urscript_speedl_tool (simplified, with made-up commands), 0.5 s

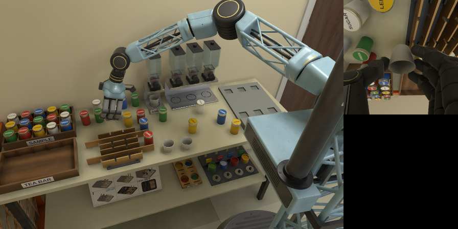R -292 823 941, -32 94 -16, 32 -5 -95, 44, tips 0 -33 175, 30 28 177, 0 35 178, -30 28 177. Base. Camera 962, 1 66 75, 100 -1 0

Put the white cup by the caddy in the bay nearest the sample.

speedl(in_tool([0.251, -0.024, -0.097, 0.29, 0.06, 0.70]), a=5)
rq_move(206)
set_thumb([0.000, 0.000, 0.000])
set_index([0.000, 0.000, 0.000])
set_middle([0.000, 0.000, 0.000])
set_ring([0.000, 0.000, 0.000])
set_base([0.000, 0.000, 0.000])
